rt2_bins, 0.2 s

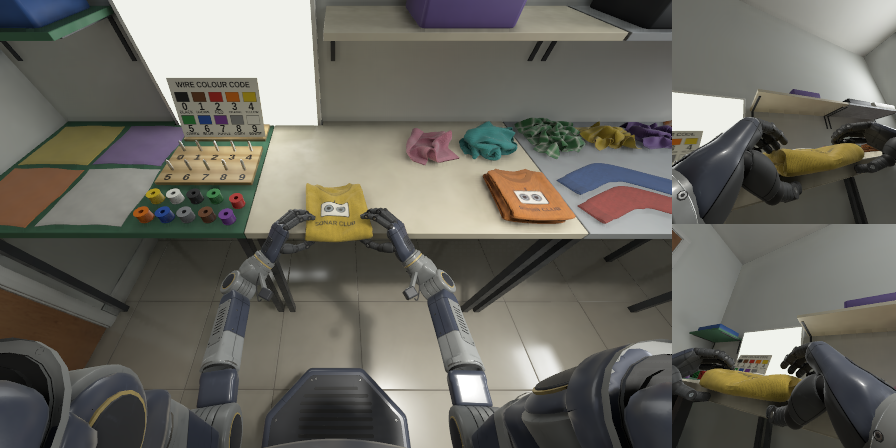R 513 -81 780, 51 82 -27, 47 0 88, 59, tips 15 10 124, 21 84 125, 4 83 125, -13 84 121, -27 87 110. L 511 72 777, 51 -82 -27, -47 0 -88, 59, tips 15 -10 124, 21 -84 125, 4 -84 125, -13 -84 122, -28 -86 109. Base. Head 0 52. Camera 108 0 1324, 61 0 -79, 0 -100 0

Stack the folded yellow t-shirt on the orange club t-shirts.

0 131 130 140 128 128 128 112 128 131 128 128 126 128 128 127 128 128 125 128 128 124 128 130 126 141 128 128 128 106 128 126 128 128 129 128 128 128 128 128 131 128 128 131 128 128 128 128 128 128
